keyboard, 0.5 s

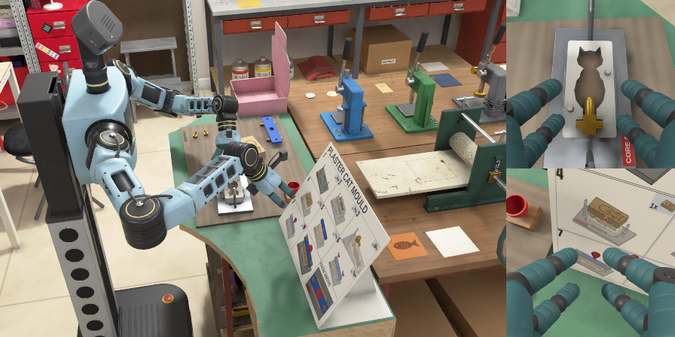R 61 895 1166, 49 82 30, 51 0 -86, 21, tips 19 -18 131, 19 18 131, -19 18 131, -19 -19 131. L -95 974 1405, 7 75 -65, -99 -1 -12, 51, tips 19 34 131, 19 -33 131, -19 -33 131, -19 33 131. Base. Camera 1903, -1 57 82, 100 2 0

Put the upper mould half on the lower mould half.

L> d16 r54 w48 i1 q4 z22
